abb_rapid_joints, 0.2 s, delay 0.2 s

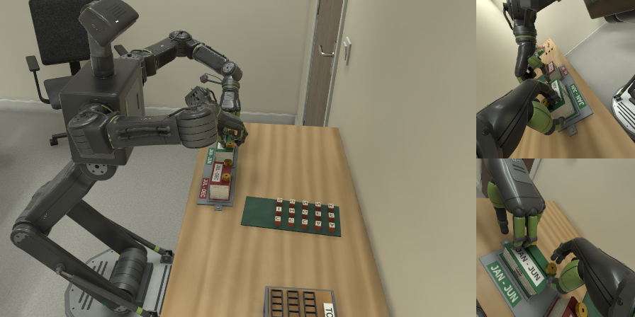R joints 105 17 -101 121 57 -71 89, 404 54 92, 6 3 -100, 91 41 7, 33, tips 14 22 124, 24 70 125, 6 71 125, -10 40 64, -22 39 57. L joints 93 71 -99 115 134 -51 -65, 373 169 76, 0 -28 -96, -1 96 -28, 33, tips 16 -23 124, 24 -71 126, 7 -71 125, -10 -40 66, -22 -39 60. Torso joints 358. Base. Camera 469 -1238 880, -2 84 -55, 100 5 3
T_ROB_R: MoveAbsJ [105.1,17.3,-101.4,120.8,56.9,-71.1,88.9], vmax, fine, tool0;
T_ROB_R: g_MoveTo 33.1;
T_ROB_R: Set_thumb [14.4,22.3,123.9];
T_ROB_R: Set_index [23.5,70.3,125.0];
T_ROB_R: Set_middle [6.2,70.5,124.8];
T_ROB_R: Set_ring [-9.9,40.3,64.3];
T_ROB_R: Set_little [-21.8,39.5,56.8];
T_ROB_L: MoveAbsJ [92.6,70.6,-99.1,115.0,134.4,-51.1,-64.5], vmax, fine, tool0;
T_ROB_L: g_MoveTo 33.1;
T_ROB_L: Set_thumb [15.5,-22.6,124.0];
T_ROB_L: Set_index [23.7,-70.8,125.7];
T_ROB_L: Set_middle [6.6,-70.6,125.2];
T_ROB_L: Set_ring [-9.7,-40.3,65.8];
T_ROB_L: Set_little [-21.6,-39.3,59.6];
Set_torso [358.1];
Set_base [0.0,0.0,0.0];

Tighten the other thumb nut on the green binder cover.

T_ROB_R: MoveAbsJ [105.0,18.5,-101.7,121.1,56.7,-68.5,86.1], vmax, fine, tool0;
T_ROB_R: g_MoveTo 32.8;
T_ROB_R: Set_thumb [14.8,22.8,124.7];
T_ROB_R: Set_index [23.6,70.4,124.5];
T_ROB_R: Set_middle [6.2,71.0,125.3];
T_ROB_R: Set_ring [-9.9,40.3,66.2];
T_ROB_R: Set_little [-21.8,39.5,58.5];
T_ROB_L: MoveAbsJ [92.3,70.0,-99.8,114.8,133.5,-51.1,-64.0], vmax, fine, tool0;
T_ROB_L: g_MoveTo 35.1;
T_ROB_L: Set_thumb [16.1,-22.9,123.9];
T_ROB_L: Set_index [23.7,-71.1,124.8];
T_ROB_L: Set_middle [6.6,-73.7,127.2];
T_ROB_L: Set_ring [-9.7,-40.3,65.3];
T_ROB_L: Set_little [-21.5,-39.3,59.7];
Set_base [-0.1,0.1,0.0];
